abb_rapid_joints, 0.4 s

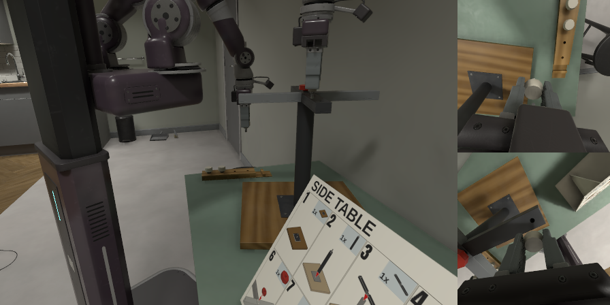R joints 48 0 31 112 -1 38 -165, 263 -414 420, -1 0 -100, -89 -46 1, 31. L joints -35 41 31 79 -1 28 165, 416 -58 255, 1 0 -100, 77 64 1, 31. Torso joints 759. Base. Camera -306 -755 478, 64 70 -32, 73 -68 -4
T_ROB_R: MoveAbsJ [47.6,-0.3,31.4,111.5,-0.6,37.7,-164.7], vmax, fine, tool0;
T_ROB_R: g_MoveTo 30.6;
T_ROB_L: MoveAbsJ [-34.9,41.2,30.5,79.2,-0.6,28.2,165.0], vmax, fine, tool0;
T_ROB_L: g_MoveTo 30.7;
Set_torso [758.7];
Set_base [0.0,0.0,0.0];

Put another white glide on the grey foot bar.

T_ROB_R: MoveAbsJ [47.6,-0.4,31.4,111.6,-0.6,37.7,-164.8], vmax, fine, tool0;
T_ROB_R: g_MoveTo 25.8;
T_ROB_L: MoveAbsJ [-44.8,27.8,27.6,86.7,0.1,37.4,165.0], vmax, fine, tool0;
T_ROB_L: g_MoveTo 26.1;
Set_base [0.0,-0.3,0.0];
